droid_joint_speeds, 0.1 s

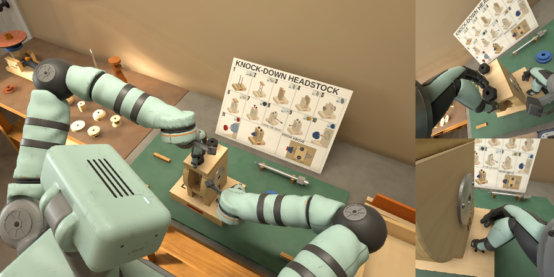R joints 100 49 -102 125 -161 70 -46, 451 -19 70, 5 57 -82, 92 -34 -18, 40, tips 13 13 105, 20 65 105, 6 65 105. L joints 130 51 -95 117 -116 95 -103, 427 51 246, -13 -4 -99, -96 -25 13, 42, tips 12 -12 105, 19 -66 105, 5 -67 106. Torso joints 241. Base. Camera -18 -257 908, 58 36 -74, 50 -87 -3

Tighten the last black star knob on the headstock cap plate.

[0.00, 0.00, 0.00, 0.00, 0.00, 0.00, 0.00, 0.45, 0.000, 0.000, 0.000, 0.000, 0.000, 0.000, 0.000, 0.000, 0.000, 0.06, -0.41, -0.11, -0.62, 0.38, 0.91, 1.19, 0.47, 0.000, 0.000, 0.000, 0.000, 0.000, 0.000, 0.000, 0.000, 0.000, 0.000, 0.000, 0.000, 0.00]
